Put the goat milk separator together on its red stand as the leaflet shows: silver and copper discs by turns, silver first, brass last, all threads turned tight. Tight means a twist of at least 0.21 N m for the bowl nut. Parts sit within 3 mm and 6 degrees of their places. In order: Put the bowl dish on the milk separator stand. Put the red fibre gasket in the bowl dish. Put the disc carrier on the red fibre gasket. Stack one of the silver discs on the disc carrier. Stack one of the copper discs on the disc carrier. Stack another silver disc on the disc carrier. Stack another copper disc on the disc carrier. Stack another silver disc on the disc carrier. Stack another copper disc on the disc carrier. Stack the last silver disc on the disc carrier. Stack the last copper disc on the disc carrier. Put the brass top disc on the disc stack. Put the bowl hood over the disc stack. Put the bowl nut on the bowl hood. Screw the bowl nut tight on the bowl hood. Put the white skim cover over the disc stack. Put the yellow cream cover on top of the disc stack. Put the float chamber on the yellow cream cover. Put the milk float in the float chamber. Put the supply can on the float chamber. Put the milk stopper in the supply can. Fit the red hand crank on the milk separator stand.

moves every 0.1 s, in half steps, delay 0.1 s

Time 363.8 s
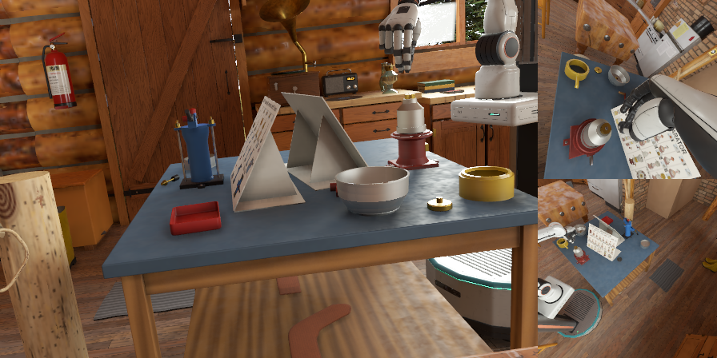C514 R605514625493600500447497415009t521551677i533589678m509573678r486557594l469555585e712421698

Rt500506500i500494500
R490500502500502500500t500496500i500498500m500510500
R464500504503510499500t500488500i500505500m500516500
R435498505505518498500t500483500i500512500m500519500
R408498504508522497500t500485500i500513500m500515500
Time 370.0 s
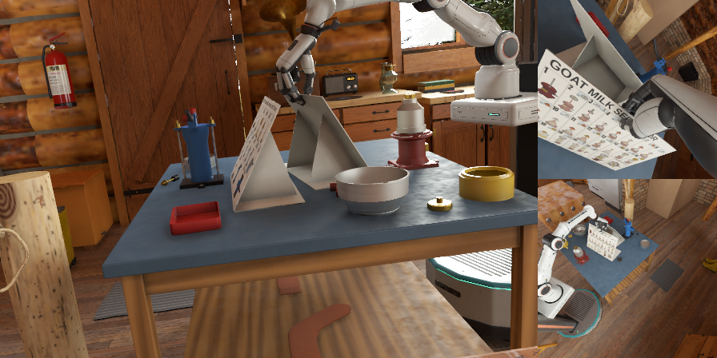C514 R524531632517596521405522479000t521557676i534575678m508577677r486557587l470557578e640460669

hold
R505496503r500501496l500501497
R520490506
R533482510r499501497l500501497
R544478511
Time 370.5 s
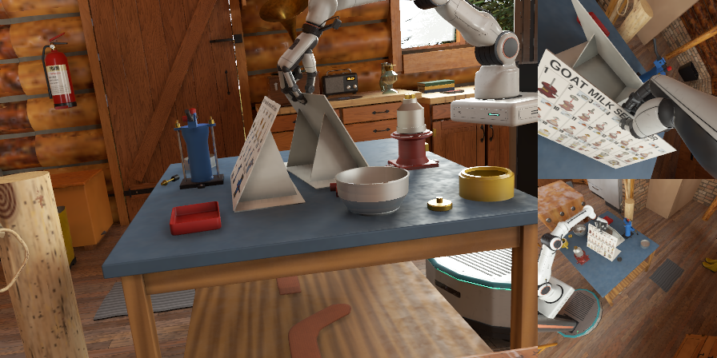C514 R527530633517596521405521479000t521557676i534575678m508577677r486559582l470559574e642458669

R545478512r499502498
R545478512
R544478511
R544478511
R542478510
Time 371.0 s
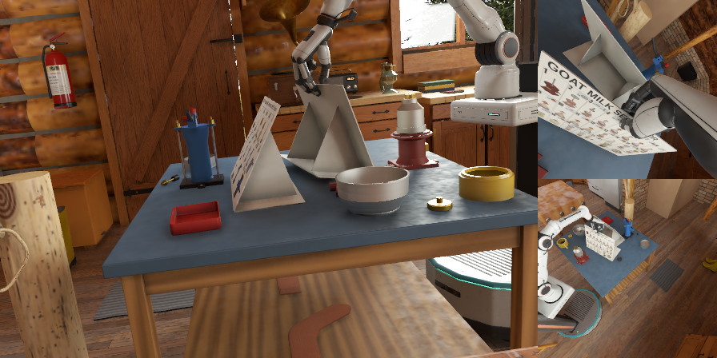C514 R540525636516596521405521479000t521557676i534574678m508577677r485560580l469559572e655442674

R539478507
R537482506500502500500
R540488505500506500500
R541496503501510498500
R539498502501510498500
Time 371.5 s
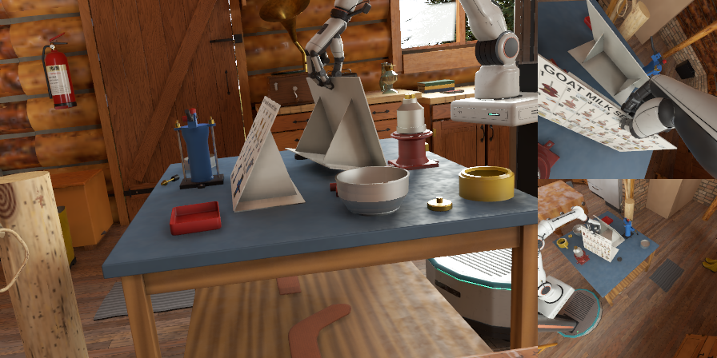C514 R549522637516597520404520482000t521556676i534574678m508577677r485560580l469559572e663436676

R539498502501510498500
R538498504501510498500
R535498502501510498500
R522498500
hold
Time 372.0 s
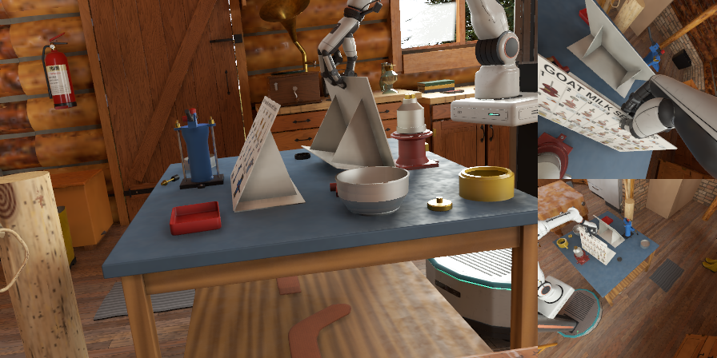C514 R560522637519596519403520491000t521556676i534574678m508577677r485560580l469559572e671432678

hold
hold
R488500501500506500500
R478504500500510500500
R475510501
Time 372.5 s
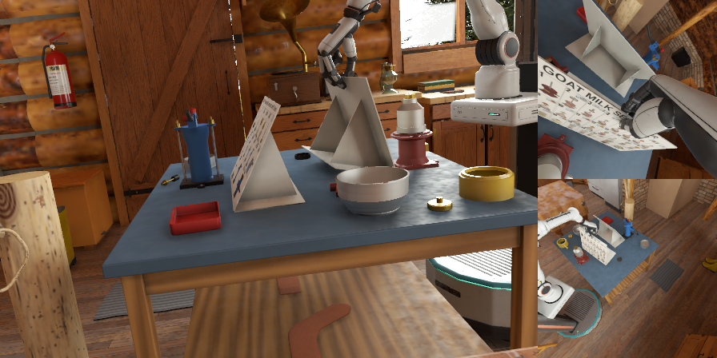C514 R557523637520596519402521495000t521557676i534574678m508577677r485560580l469559572e668433676

R476512499500504500500
R470514498
R463514497
R462516499t504520492i497489495m500493496r500501499
R464516500
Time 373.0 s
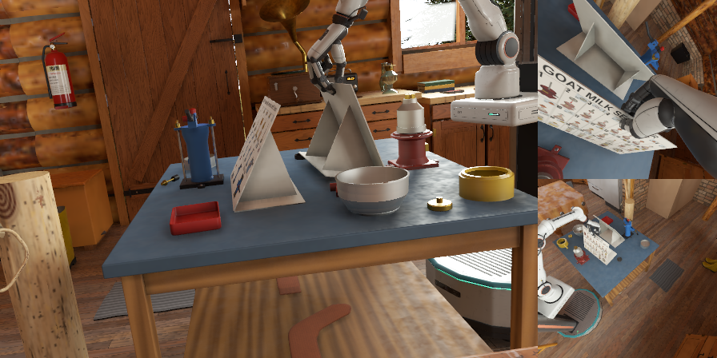C514 R549527636521596518402522496000t521557676i533574678m508577677r485560580l469559572e661438674

R469516500
R473516500
R473516500
R475516501t503515495i498491497m500493498
R487510503t501505499i499497499m500498499
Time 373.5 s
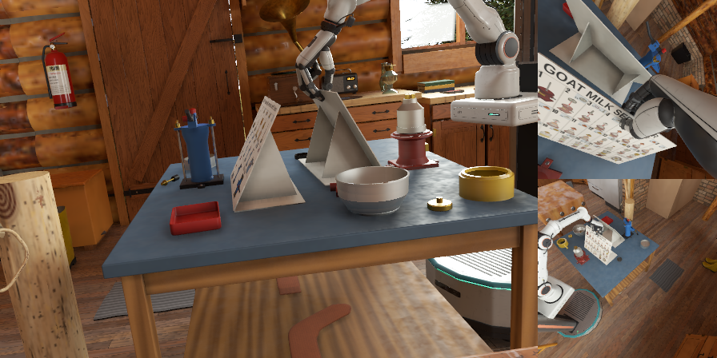C514 R540531635521596518402522496000t521557676i533574678m509578677r486561579l469559572e653445671

R499504502t500499500i500500499m500500499
Rt500499500i500501500m500501500
Rt500498500i500501500m500501500
Rt500498500i500502500m500502500
Rt500494500i500508500m500505499r500499502l500499502
